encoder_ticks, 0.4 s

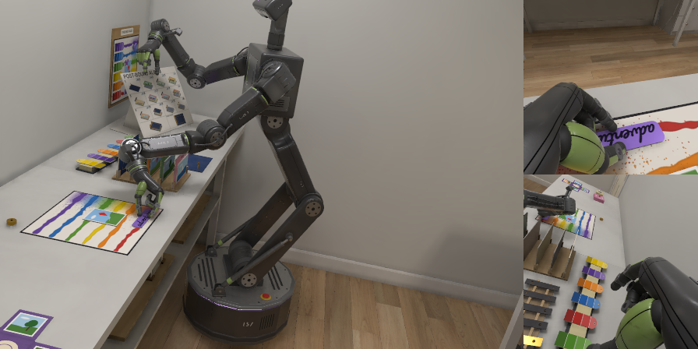R joints 54 33 -16 97 84 -98 -11, 487 -172 313, -10 27 -96, 55 82 17, 50, tips 15 2 124, 15 91 125, 6 44 74, -10 40 66, -21 39 60. L joints 44 13 16 39 -52 -96 156, 483 552 15, 19 60 -78, 96 -29 1, 6, tips 16 -34 124, 16 -64 125, 6 -45 64, -10 -43 57, -22 -41 52. Torso joints 456. Base. Camera 516 1960 727, -24 -90 -36, -97 20 16
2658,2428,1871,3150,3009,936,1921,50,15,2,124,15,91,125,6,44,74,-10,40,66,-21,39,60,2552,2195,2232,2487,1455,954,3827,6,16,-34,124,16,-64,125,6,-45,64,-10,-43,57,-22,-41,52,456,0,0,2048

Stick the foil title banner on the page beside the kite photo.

2657,2429,1871,3152,3009,935,1923,50,15,3,125,15,92,126,6,44,73,-10,41,66,-21,39,60,2547,2194,2233,2514,1458,940,3809,17,15,-24,125,15,-69,126,7,-44,71,-10,-41,65,-21,-39,59,456,0,0,2048
